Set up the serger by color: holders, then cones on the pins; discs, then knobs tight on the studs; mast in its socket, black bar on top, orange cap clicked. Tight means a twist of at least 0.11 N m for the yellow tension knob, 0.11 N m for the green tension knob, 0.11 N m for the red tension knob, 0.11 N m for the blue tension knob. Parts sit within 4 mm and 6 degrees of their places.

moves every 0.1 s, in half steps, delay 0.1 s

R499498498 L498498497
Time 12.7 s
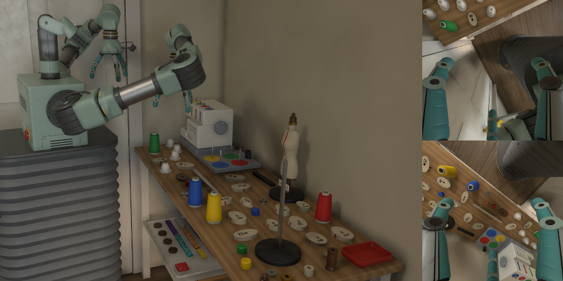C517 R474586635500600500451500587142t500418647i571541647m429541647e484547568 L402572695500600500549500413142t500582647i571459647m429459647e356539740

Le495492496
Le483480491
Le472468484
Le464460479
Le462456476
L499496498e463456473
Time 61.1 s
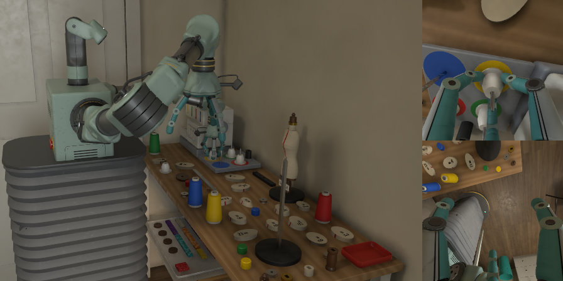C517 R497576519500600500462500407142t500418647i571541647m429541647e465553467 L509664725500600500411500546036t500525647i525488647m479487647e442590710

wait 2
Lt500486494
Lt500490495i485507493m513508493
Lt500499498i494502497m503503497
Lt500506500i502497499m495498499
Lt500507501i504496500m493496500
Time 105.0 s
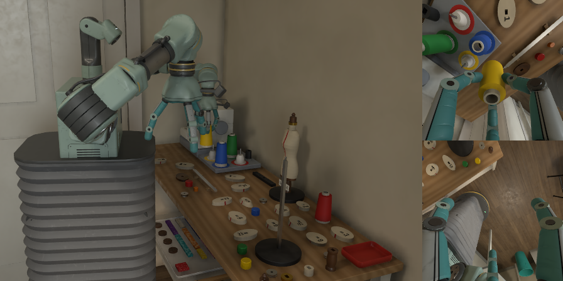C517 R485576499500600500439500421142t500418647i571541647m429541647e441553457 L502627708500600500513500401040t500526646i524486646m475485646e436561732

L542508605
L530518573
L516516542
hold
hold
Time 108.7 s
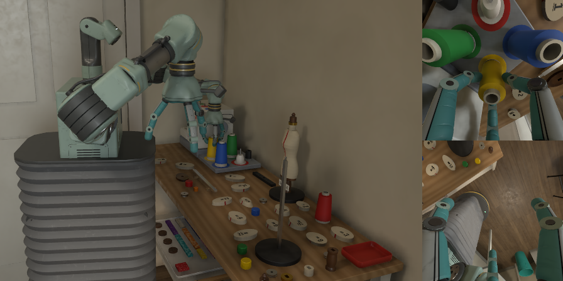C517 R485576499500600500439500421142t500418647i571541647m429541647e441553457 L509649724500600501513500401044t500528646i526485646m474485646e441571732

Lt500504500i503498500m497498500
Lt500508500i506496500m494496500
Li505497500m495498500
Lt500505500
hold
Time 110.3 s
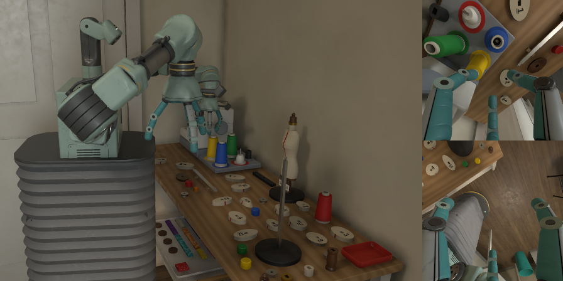C517 R485576499500600500439500421142t500418647i571541647m429541647e441553457 L501631710501600500501500400059t500538646i533481646m467481646e434563733

L470490450
hold
hold
L496498498500500500500
hold
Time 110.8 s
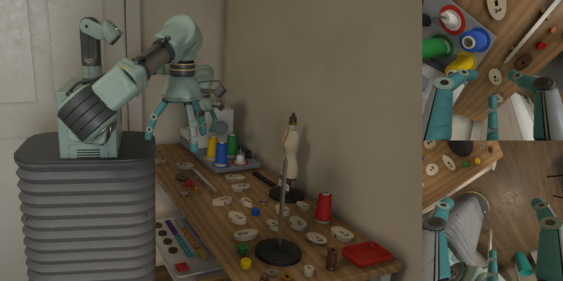C517 R485576499500600500439500421142t500418647i571541647m429541647e441553457 L496629702500600500497500400059t500538646i533481646m467481646e434563733

hold
B500499499
L498496501 B503493490
B507482472
B512469453
B515459439
B517455435
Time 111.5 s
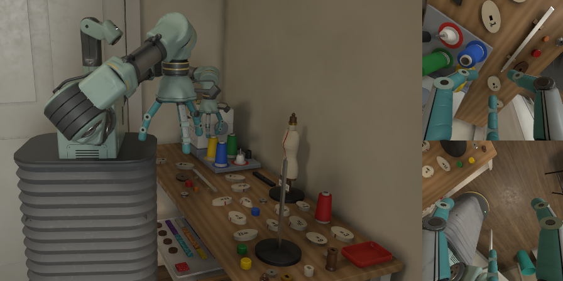C517 R480576486500600499433500426142t500418647i571541647m429541647e431553444 L509630687500600499489499401059t500538646i533481646m467481646e454562719

B516457438
B513466450
B508479467
B504490484
B506491484
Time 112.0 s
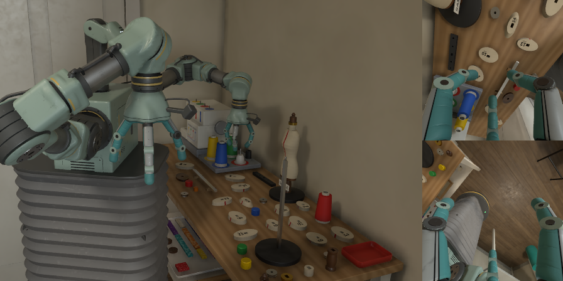C517 R469577455500600501421501439142t500418647i571541647m429541647e415552427 L532629649500600501472501404059t500538646i533481646m467481646e479563696

B513483469
B521472449
B527464437
B528461435
B526464440
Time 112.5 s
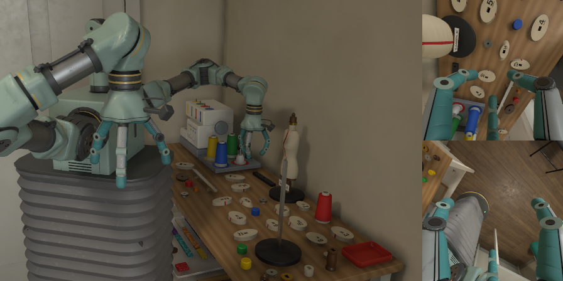C517 R460577437500600500413500451142t500418647i571541647m429541647e400553414 L549629620500600500458500409059t500538646i533481646m467481646e507562668

B520472453
B511484472
hold
hold
hold
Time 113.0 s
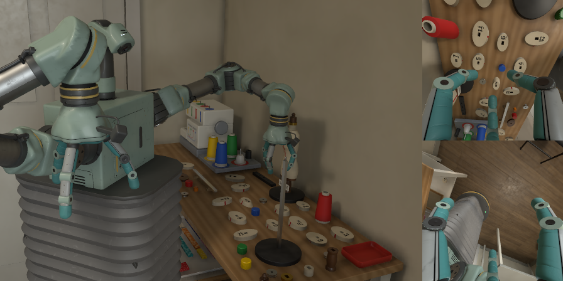C517 R449576422500600500408501461142t500418647i571541647m429541647e390552408 L558629593500600500448500414059t500538646i533481646m467481646e519563653

hold
hold
hold
hold
hold
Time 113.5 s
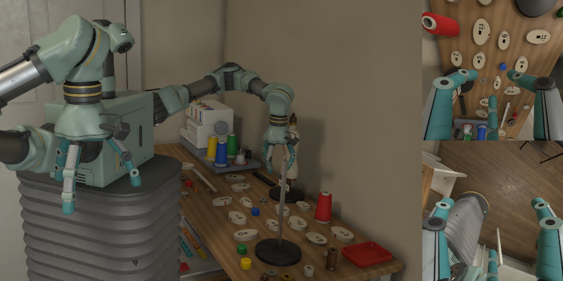C517 R450577422500600500408500461142t500418647i571541647m429541647e390553408 L559629593500600500449500414059t500538646i533481646m467481646e519563652

hold
hold
hold
hold
hold
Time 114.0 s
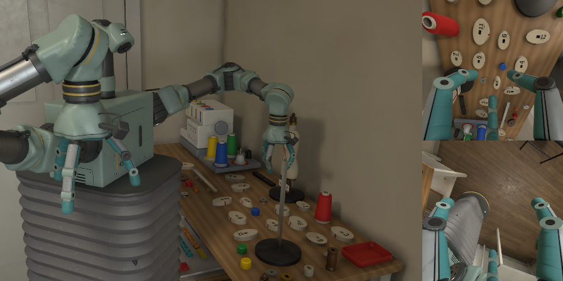C517 R449576422500600500408500461142t500418647i571541647m429541647e390553408 L559629594500600500449500414059t500538646i533481646m467481646e519563652

hold
hold
hold
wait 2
L524506497500504500500
L554516493500508500500
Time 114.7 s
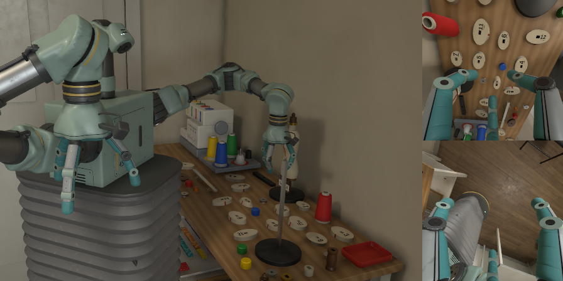C517 R449576422500600500408500461142t500418647i571541647m429541647e390553408 L559629594500600500448500414059t500538646i533481646m467481646e519563652

L591528488500512500500
L615536485500514500500
L628540484501516497500
L631542482501518497500
L632542483501518497500
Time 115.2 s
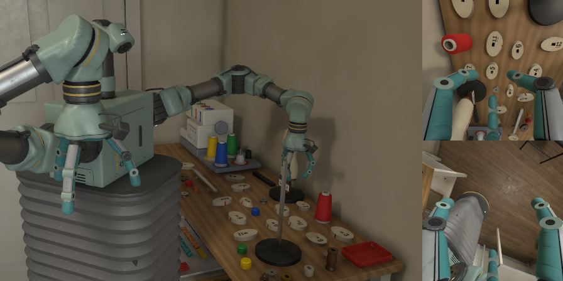C517 R449576422500600500408500461142t500418647i571541647m429541647e390553408 L580636591500600500441500419059t500538646i533481646m467481646e530564639

L630540483501518497500
L616536484501516497500
L595530487500514496500
L562518491
L531508498
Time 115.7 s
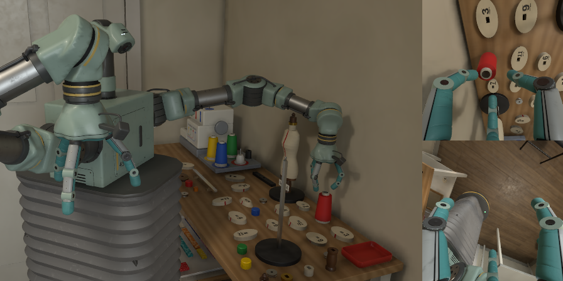C517 R449576422500600500408500461142t500418647i571541647m429541647e390553408 L602643588501600501433501426059t500538646i533481646m467481646e539570620

hold
hold
hold
hold
hold
L498498501
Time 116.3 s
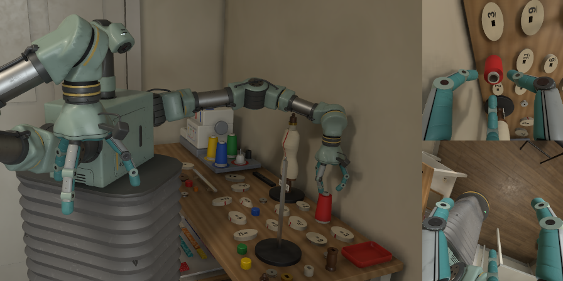C517 R449576422500600500408500461142t500418647i571541647m429541647e390553408 L603644588502600501432502426059t500538646i533481646m467481646e540571619

L498508501
L497524499499500503500
L497544499
L497556499
L497558499
L496550500
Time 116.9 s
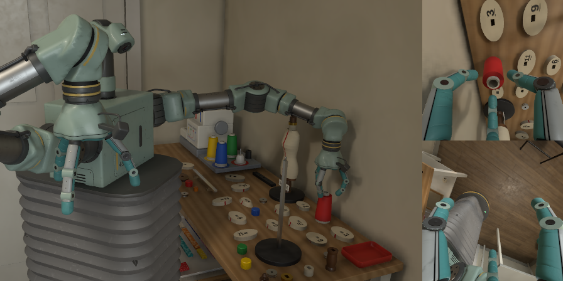C517 R449576422500600500408500461142t500418647i571541647m429541647e390553408 L603650588500600500432501426059t500538646i533481646m467481646e541576617

L498536501
L497520502
hold
hold
hold
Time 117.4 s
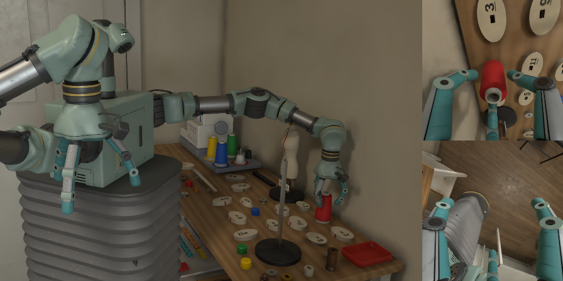C517 R449576422500600500408500461142t500418647i571541647m429541647e390553408 L603656588500600500432501426059t500538646i533481646m467481646e541579617

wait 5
Lt500496500i496503500m504502500
hold
Lt500496500
Lt500496500i496502500m504502500
Lt500496500i496502500m504502500
